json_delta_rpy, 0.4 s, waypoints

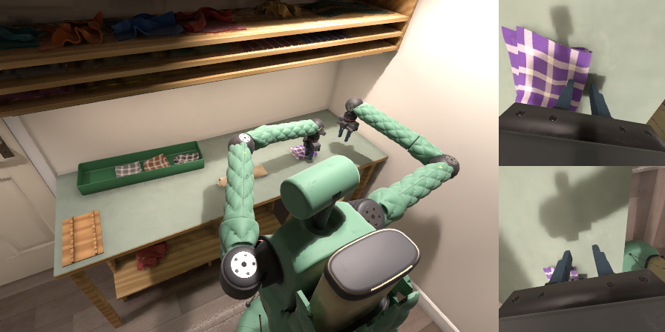R 601 -667 132, 0 0 -100, -100 -7 0, 39. L 647 -480 20, -1 1 -100, -100 9 1, 30. Base. Camera -263 420 1045, 64 -36 -68, -45 -89 4

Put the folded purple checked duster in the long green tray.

{"right": {"position": {"x": 0.0, "y": 0.2, "z": 0.2}}, "left": {"position": {"x": 1.4, "y": 0.1, "z": -6.5}, "rotation": {"roll": -0.1, "pitch": -0.1, "yaw": -0.1}}, "base": {"forward": 0.0, "left": -0.1, "turn_left": 0.0}}
